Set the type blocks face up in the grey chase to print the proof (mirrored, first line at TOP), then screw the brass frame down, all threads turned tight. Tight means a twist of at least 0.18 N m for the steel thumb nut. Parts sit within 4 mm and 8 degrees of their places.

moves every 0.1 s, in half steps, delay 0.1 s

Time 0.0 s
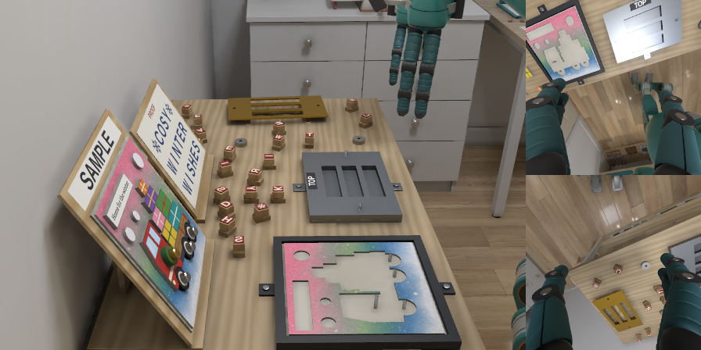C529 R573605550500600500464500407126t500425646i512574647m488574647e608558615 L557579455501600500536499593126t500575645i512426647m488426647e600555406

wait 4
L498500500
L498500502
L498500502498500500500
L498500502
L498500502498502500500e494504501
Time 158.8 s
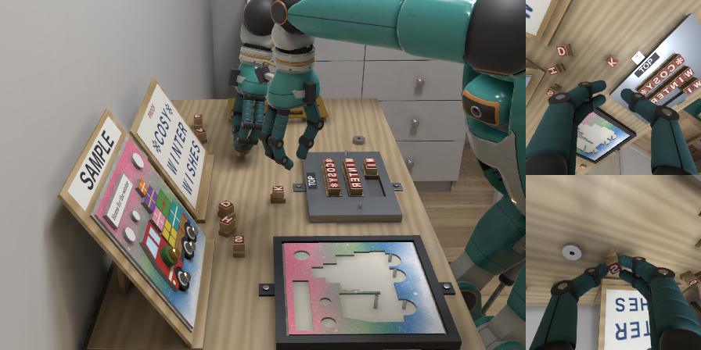C529 R490630518482596477536485408012t500486645i512515647m488514646e530570600 L513614471500600500579500562021t500519645i512482647m488482647e568550420

Rt500504499m500499500
Rt500503499i500495498
Rt500502500i500496499m500501501
Rt500501500i500498499
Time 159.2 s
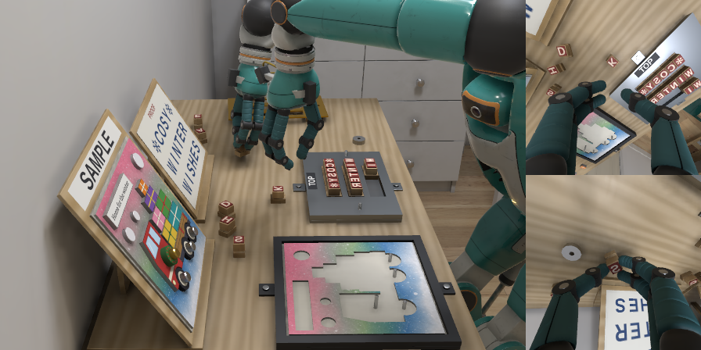C529 R490630518482596477536484408011t500486645i512515647m488513646e530569600 L513614471500600500579500562021t500519645i512482647m488482647e568550420

Rt500501500i500499500m500500499
Rt500499499i500501500m500501499
Rt500497500i500503500m500503500
Rt500496500i500504500m500504500
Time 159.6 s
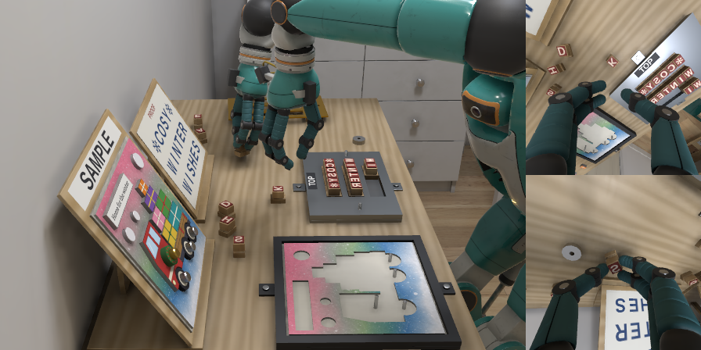C529 R490630518482596477536484408014t500484645i512517647m488514645e530569600 L513614471500600500579500562021t500519645i512482647m488482647e568550420

Rt500493500i500506500m500507501
Rt500494500
Rm500505501
Rt500498500
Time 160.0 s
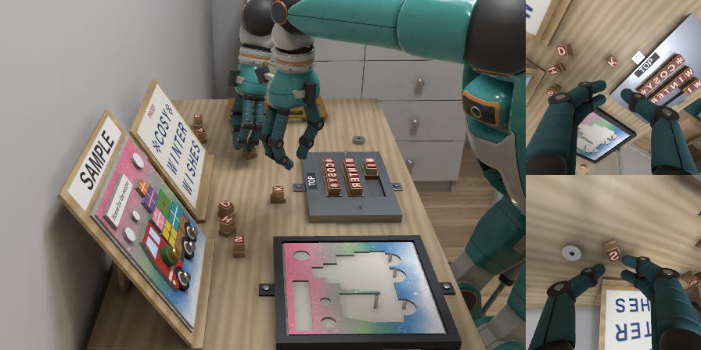C529 R490630518482596477536484408026t500478646i512522647m488520646e530569600 L513614471500600500579500562021t500519645i512482647m488482647e568550420

hold
R500490500
R500474500m500501500
R500452500500508498500
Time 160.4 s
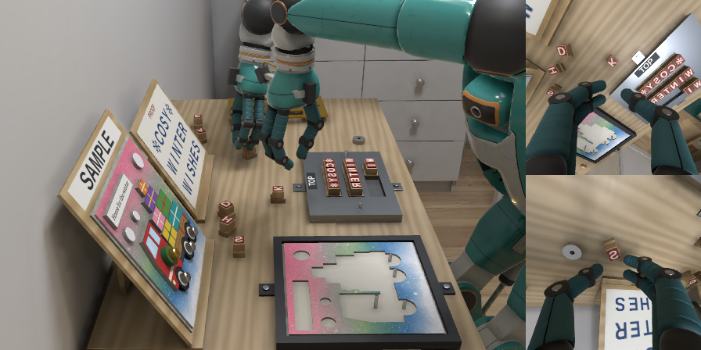C529 R490627518482596477536484408028t500477646i512522647m488522646e530568600 L513614471500600500579500562021t500519645i512482647m488482647e568550420

R502434500499522494500
R502442500500540488500
R500470500499560480500e498476478
R500492500500572476500e495486470
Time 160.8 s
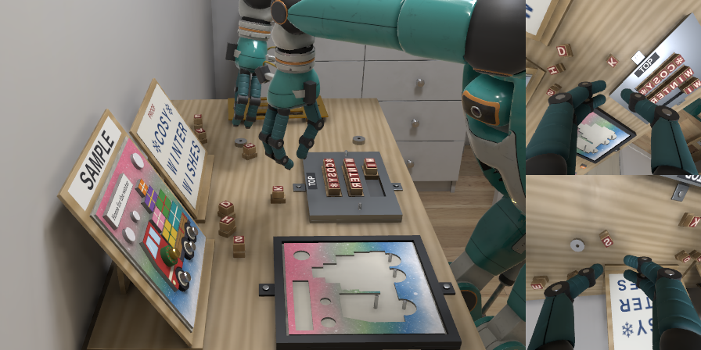C529 R490616518486597482499482402029t500477646i512522647m488522646e530563597 L513614471500600500579500562021t500519645i512482647m488482647e568550420

R500500500500576478500e495488470
R502502500503578479500
R502498500503578481500
R500500500505578483500
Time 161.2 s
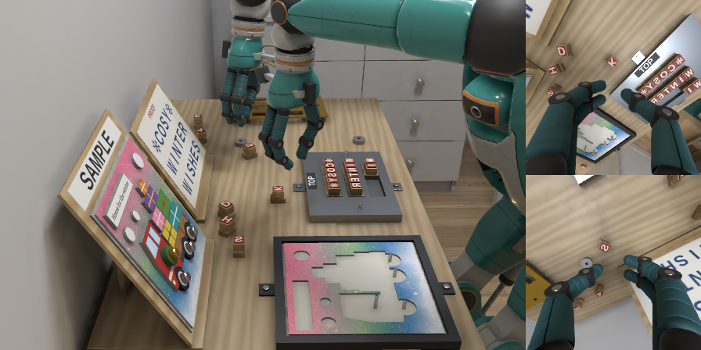C529 R490617518492599490449487415029t500477646i512522647m488522646e529561591 L513614471500600500579500562021t500519645i512482647m488482647e568550420

R500500500506576487500
R500506500506570489500
R500518500507560491500e498500478
R500528500505542493500e497504482
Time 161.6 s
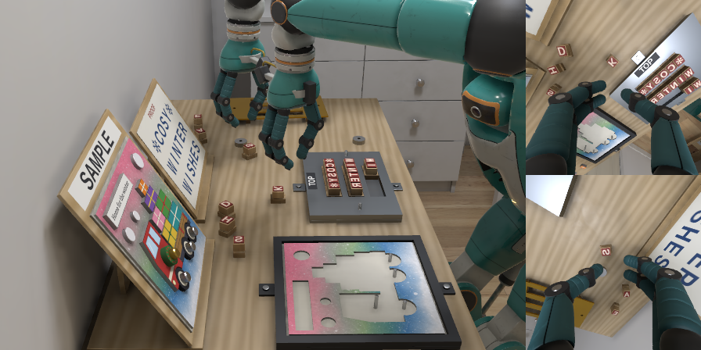C529 R490618519498600497412497452029t500477646i512523647m488522646e529561585 L513614471500600500579500562021t500519645i512482647m488482647e568549420

R500528498504520497500
R500522500502506500500
hold
hold
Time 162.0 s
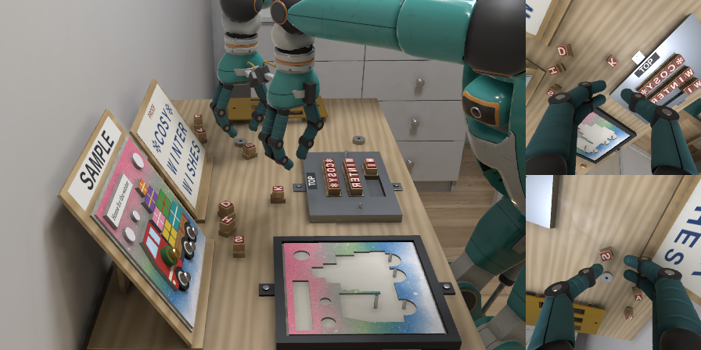C529 R491622519499600499408498460029t500477646i512523647m488522646e528562584 L513614471500600500579500562021t500519645i512482647m488482647e568550420

hold
hold
L500500500
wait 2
R502484500500502500500 L500500486
R504472501500504500500 L501500467e515492483
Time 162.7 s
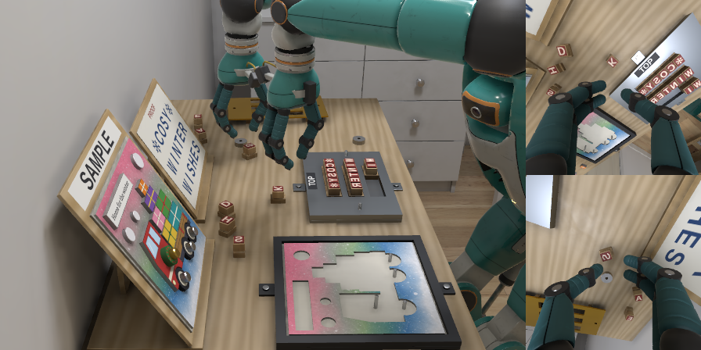C529 R491620519498600499408498461029t500477646i512523647m488522646e528562584 L513614469500600500579500562021t500519645i512482647m488482647e568550420

R513484504500510500500 L500500453e520494476
R521504506500516500500 L499500449
R515518506500512500500 L501502459
R504520501 L499498472
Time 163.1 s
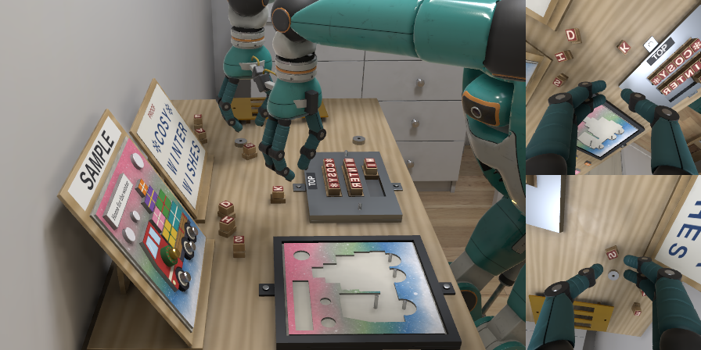C529 R494621520498600499405498468029t500477646i512523647m488522646e529561587 L513614460500600500579499562021t500519645i512482647m488482647e572549415

R500514500 L500500486
hold
hold
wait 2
R500514498
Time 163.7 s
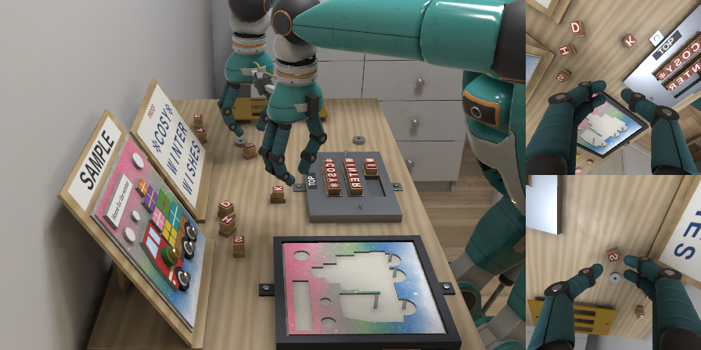C529 R494622520498600499405498469029t500477646i512523647m488522646e529562587 L513614459500600500579499562021t500519645i512482647m488482647e573550414

R500530498
R500538500
R500536500
R500530500
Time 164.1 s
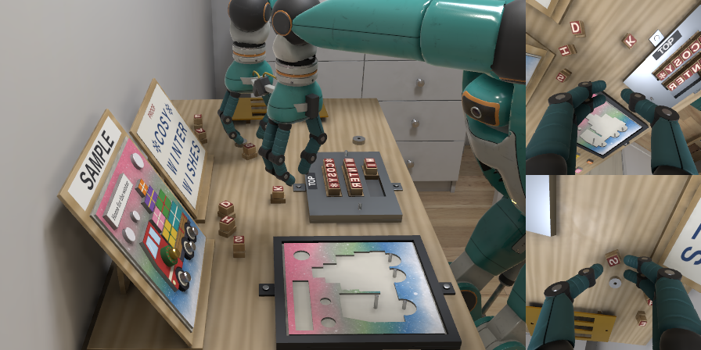C529 R494629519498600499405498469029t500477646i512523647m488522646e528565587 L513614459500600500579499562021t500519645i512482647m488482647e573550414

R500520500
R500510500
hold
hold
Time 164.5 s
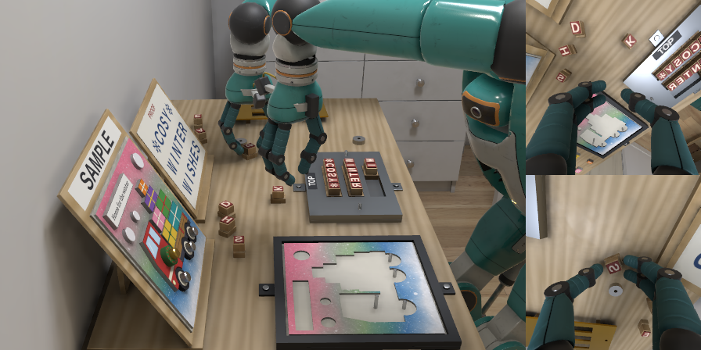C529 R494632519498600499405498468029t500477646i512523647m488522646e528567586 L513614459500600500579500562021t500519645i512482647m488482647e573550414

hold
R500500500t500505500i500494499m500496500
hold
Rt500505500i500494500m500496500
Rt500503500m500496500
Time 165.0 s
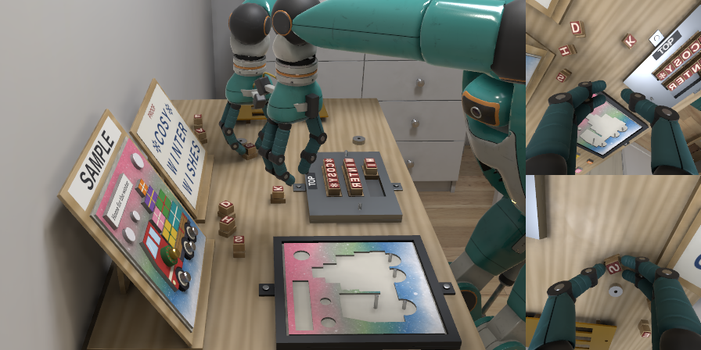C529 R494632519498600499405498468019t500482645i512517647m488518646e528567586 L513614459500600500579500562021t500519645i512482647m488482647e573550414

Rt500506498i500496499m500496499
Rt500501500i500499500m500498500
Rt500504499i500496499m500498500
Rt500508497i500492497m500495498
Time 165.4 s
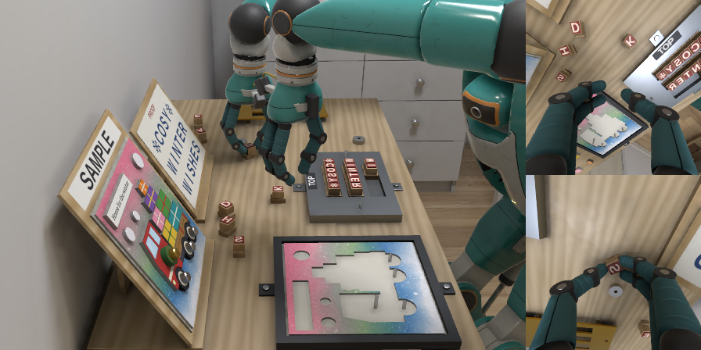C529 R494632519498600499405498469015t500484645i512516647m488515646e528567586 L513614459500600500579499562021t500519645i512482647m488482647e573550414

R500490500t500510496i500491497m500494498
R500470500t500507498i500493498m500497499e505480503
R504448499500498500500t500505499e504470499
R508432497500492500500t500503499i500494498m500501501e506464501
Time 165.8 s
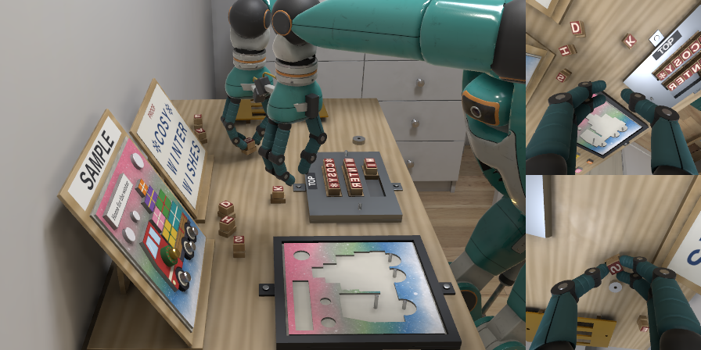C529 R494624519498600499406498467011t500486645i512517647m488512645e529563587 L513614459500600500579499562021t500519645i512482647m488482647e573549414

R522440488500472500500t500501499i500495498m500502501e506468499
R542458475503444504500m500503501
R559480466503424506500t500501500i500496499m500503501
R567494462505416507500t500501500i500497499
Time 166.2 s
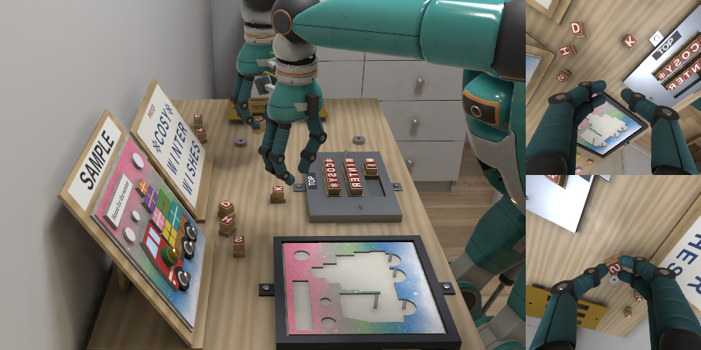C529 R504617514496600499429496430014t500484645i512516647m488514646e529558586 L513614459500600500579499562021t500519645i512482647m488482647e573549414

R567498462505416507500t500502500i500496499
R567500462507416505500e500492476
R565500463507416505500t500502499i500497499e501488469
R564500461509416505500t500501499m500501500
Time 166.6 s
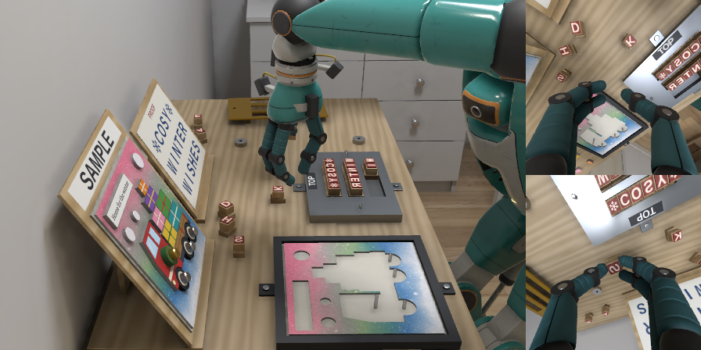C529 R517616506492600500477498403015t500484645i512516647m488515646e529557581 L513614459500600500579499562021t500519645i512482647m488482647e573549414

R565500463509416505500
R565500463509416505500t500501500i500498499
R567500462511416504500t500503499i500496499m500499500
R565500463511416504500t500505498i500495498m500498499e506494450
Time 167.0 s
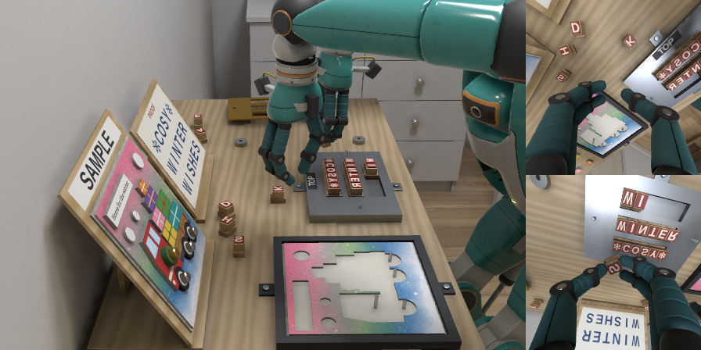C529 R533617497487599501547507412015t500484645i512516647m488515646e530557572 L513614459500600500579500562021t500519645i512482647m488482647e573550414

R565500463513416504500e508492450
R565500463513418506500t500504499e511490445
R561510465513424504500t500504499m500499500
R550522471511438502500t500505499i500493498m500498500
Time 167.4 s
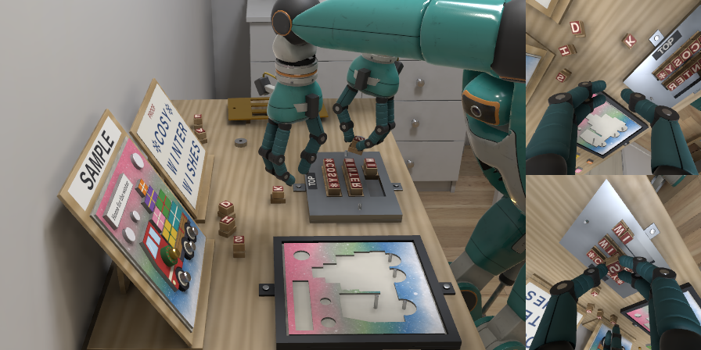C529 R545617490483599501584515449013t500484645i512516646m488514645e532555561 L513614459500600500579500562021t500519645i512482647m488482647e573549414

R533532482508456501500
R515532491504480501500t500504499i500494499m500499500
R504524497500494500500t500503499i500495499m500501500
Rt500501500i500496499m500502501
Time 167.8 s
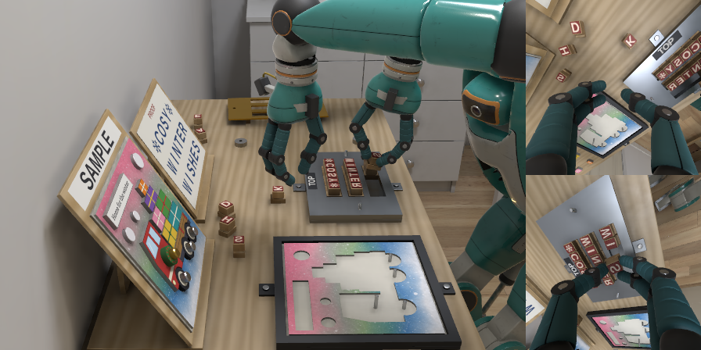C529 R549623488482598502593517468012t500485645i512516647m488513645e532559556 L513614459500600500579499562021t500519645i512482647m488482647e573549414

Rm500503501
Rt500501500i500497499
Rt500501499m500502500
R500500500t500500499
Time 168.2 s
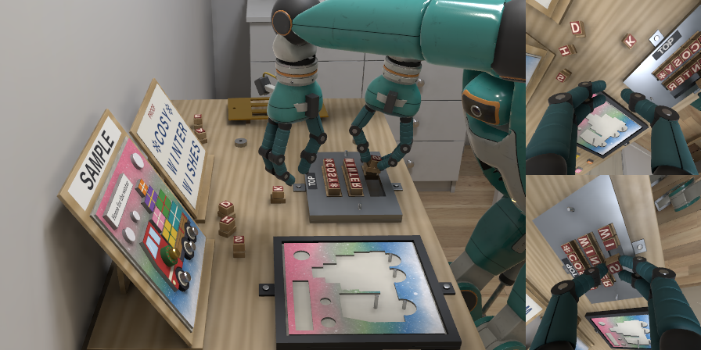C529 R549624488483598501593517468015t500484646i512516647m488515646e532559556 L513614459500600500579500562021t500519645i512482647m488482647e573549414

hold
Rt500501500i500498499m500501500
Rt500504499i500496499m500499500
R498490502t500507498i500494498m500497499
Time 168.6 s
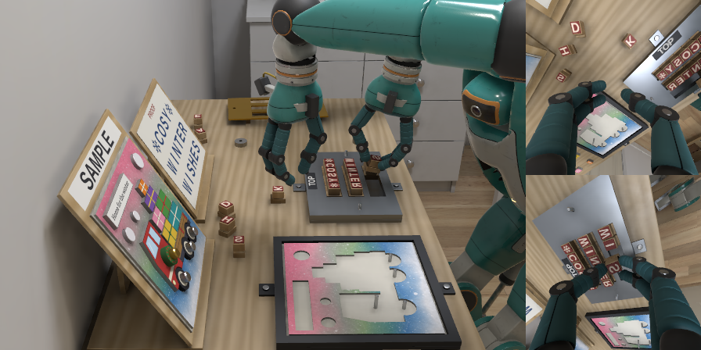C529 R549624488483598501593517468016t500483645i512516647m488516646e532559556 L513614459500600500579500562021t500519645i512482647m488482647e573549414

R497472509500502500500t500506498
R489464532497508496500t500504499
R475470565494518491500t500502499i500496498m500500501
R463484594494526487500t500501500i500496499m500501501e485496614
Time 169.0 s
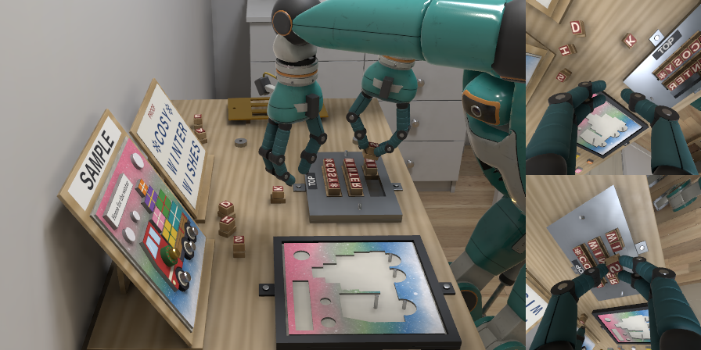C529 R547617495486599500591513461013t500484645i512516647m488514645e530557566 L513614459500600500579499562021t500519645i512482647m488482647e573549414

R458494611493530483500i500497499m500502501
R457500617495532481500t500501500
R457506615495532483500
R465526591498524486500m500501500
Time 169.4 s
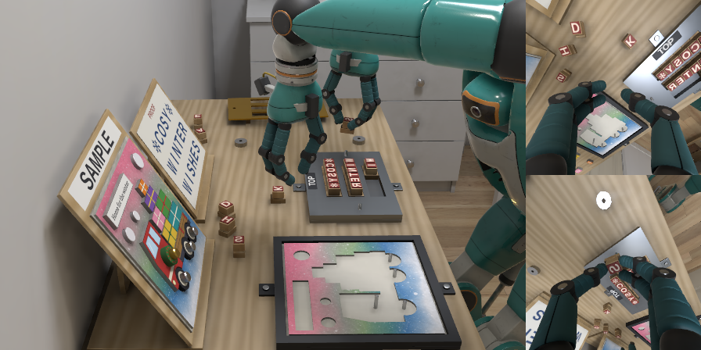C529 R536618522500600497579498438015t500483646i512516647m488515646e531559595 L513614459500600500579500562021t500519645i512482647m488482647e573549414

R479550554499514492500i500498499m500501500e512524559
R490556524501506496500t500501499
R495544507m500501500
R498526500t500501500
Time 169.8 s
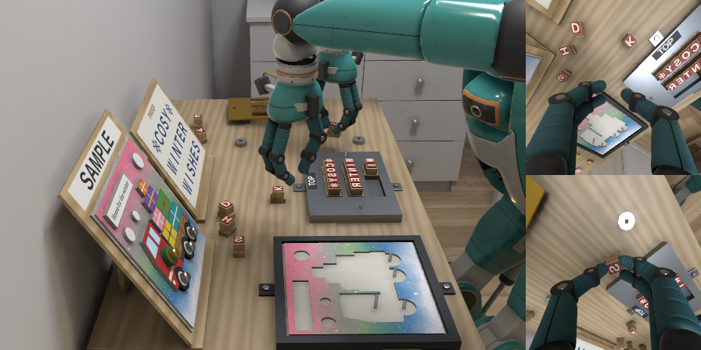C529 R535627527503600497576496435016t500483645i512516647m488516646e532565604 L513614459500600500579499562021t500519645i512482647m488482647e573549414

R500510500t500503499i500497499m500499499
Rt500505498i500495498m500497499
Ri500495499
Rt500504499
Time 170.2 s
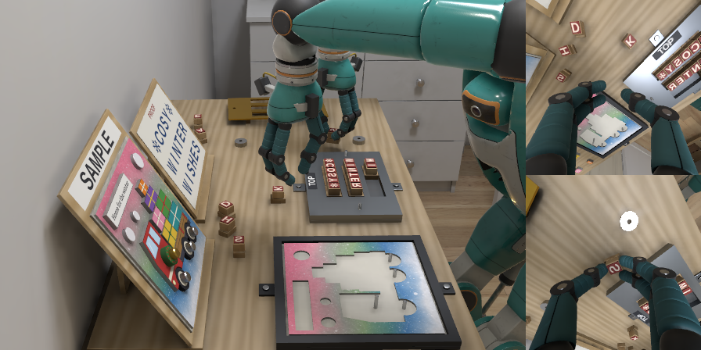C529 R535629527503600497576496435014t500484645i512516646m488514645e532565604 L513614459500600500579500562021t500519645i512482647m488482647e573549414

Rt500504499i500494499
Ri500494498
Rt500503499i500495498
Rt500502500i500496499m500501501
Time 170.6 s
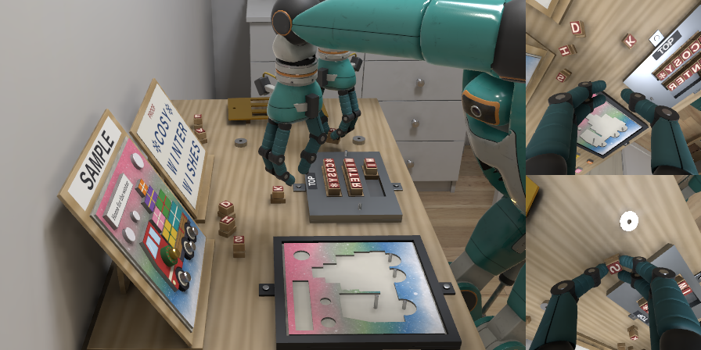C529 R535629527503600497576496435013t500485645i512516647m488513645e532565604 L513614459500600500579499562021t500519645i512482647m488482647e573549414

R500502500498502498500t500501500i500497499m500502501
R500504500495502495500t500501500
R498506500497500492500i500497499m500502500
R498508500t500501499
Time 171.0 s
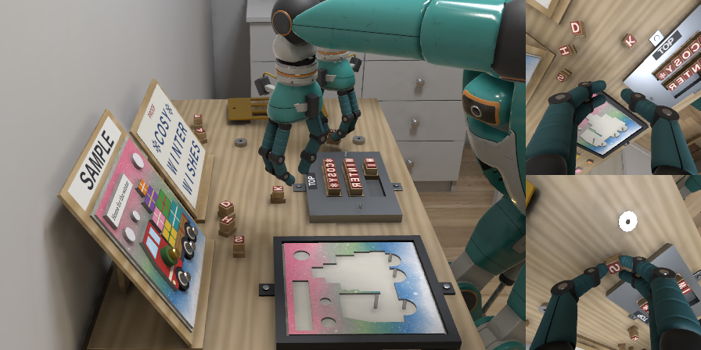C529 R534630527506600495575492435015t500484646i512516647m488515646e532567605 L513614459500600500579500562021t500519645i512482647m488482647e573549414

R500508500
Ri500498499
Ri500497499
Rt500504499i500496499m500498500
Rt500505498i500494498m500497499
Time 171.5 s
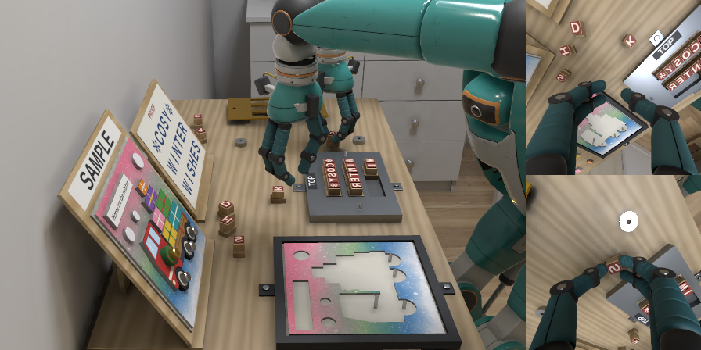C529 R535630527506600495575492435016t500483645i512516647m488516646e532567605 L513614459500600500579500562021t500519645i512482647m488482647e573549414

Rt500502499i500497499m500499499
Rt500499500i500501500m500501500
Rt500497501i500502500m500504501
Rt500496500i500503500m500505501
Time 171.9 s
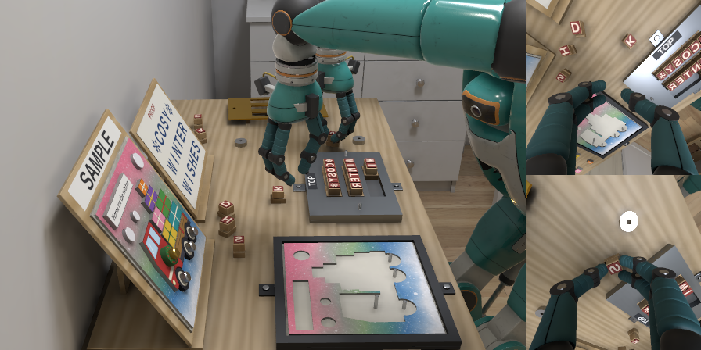C529 R535630527506600495575492435016t500483645i512517647m488516646e532567605 L513614459500600500579499562021t500519645i512482647m488482647e573549414

Rt500496500i500504500m500506500
Rt500495500i500505500m500505500
hold
hold
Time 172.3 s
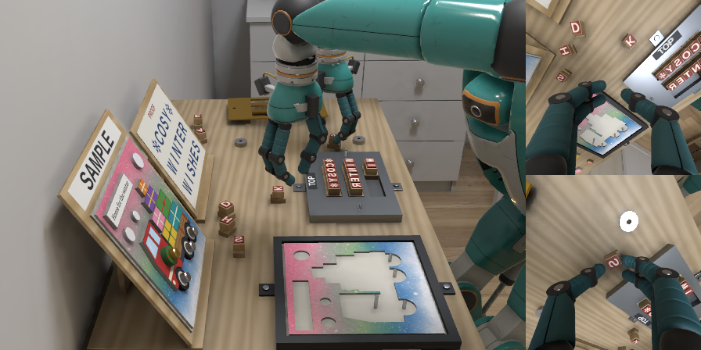C529 R535630527506600495575492435026t500478645i512521647m488521646e532567605 L513614459500600500579499562021t500519645i512482647m488482647e573549414

R500490498 L501500492
R501472496 L500500478
R502460475500494500500 L500500462
R505456444500488502500 L499500449
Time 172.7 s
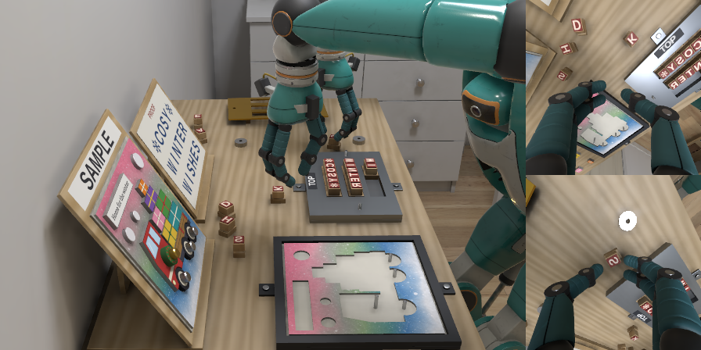C529 R535626526506600495576492435028t500477645i512523647m488522646e532565603 L513614456500600500579499562021t500519645i512482647m488482647e575550412

R509466411503482504500 L500500451
R511482387503476506500e481486377 L502500463
R511494376503472506500e490492368 L501500480
R511498376503472506500e501496366 L501500492
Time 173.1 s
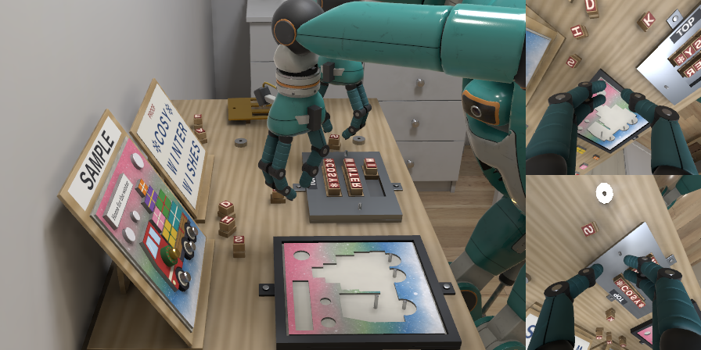C529 R536621506504600497585495448028t500477645i512523647m488522646e528563578 L513614447501600501579499562021t500519645i512482647m488482647e578551408

R511498385503476506500e512498378
R509500399503478504500e518498393
R506498426503484504500
R504500455501490504500
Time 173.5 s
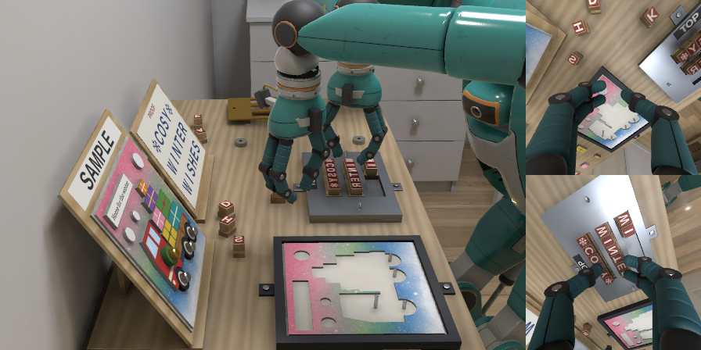C529 R539620481501600501593499464028t500477645i512523647m488522646e532562555 L513614446501600500579499562021t500519645i512482647m488482647e578551408

R502500475498494502500
R500500490
hold
hold
